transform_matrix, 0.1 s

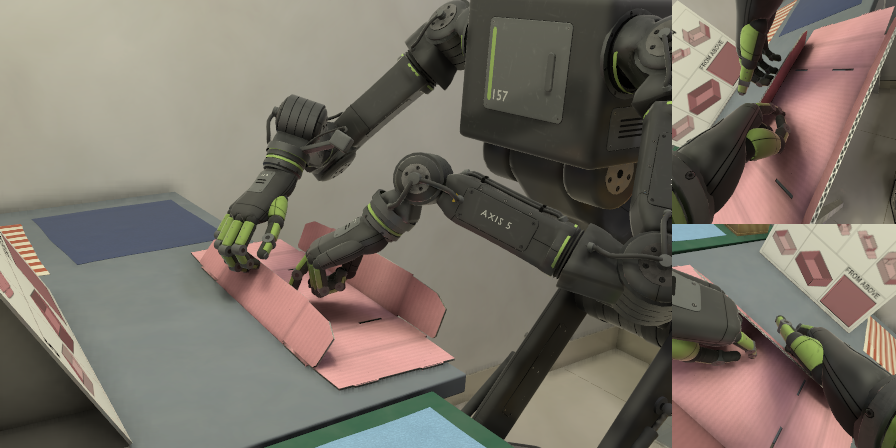R 489 -82 40, -8 14 -99, 98 20 -5, 0, tips 64 96 80, 23 79 104, 4 84 111, -13 78 106, -32 69 91. L 447 21 9, 2 -3 -100, -78 62 -3, 0, tips 33 -78 94, 28 -108 122, 5 -40 64, -10 -37 58, -22 -38 55. Base. Camera 981 828 438, -53 -79 -31, -84 54 3
right matrix: -0.193 0.978 -0.077 0.489 0.970 0.202 0.136 -0.082 0.149 -0.048 -0.988 0.040; gripper: 0.000; thumb: 0.064 0.096 0.080; index: 0.023 0.079 0.104; middle: 0.004 0.084 0.111; ring: -0.013 0.078 0.106; little: -0.032 0.069 0.091
left matrix: -0.622 -0.783 0.018 0.447 -0.783 0.621 -0.033 0.021 0.015 -0.035 -0.999 0.009; gripper: 0.000; thumb: 0.033 -0.078 0.094; index: 0.028 -0.108 0.122; middle: 0.005 -0.040 0.064; ring: -0.010 -0.037 0.058; little: -0.022 -0.038 0.055
base: 0.000 0.000 0.000

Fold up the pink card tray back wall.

right matrix: -0.194 0.977 -0.085 0.485 0.970 0.204 0.131 -0.083 0.145 -0.057 -0.988 0.034; thumb: 0.064 0.095 0.080; index: 0.023 0.078 0.105
left matrix: -0.614 -0.789 -0.001 0.448 -0.789 0.614 -0.010 0.024 0.008 -0.005 -1.000 0.003; thumb: 0.034 -0.079 0.095; index: 0.025 -0.105 0.123; ring: -0.010 -0.038 0.058; little: -0.021 -0.038 0.055
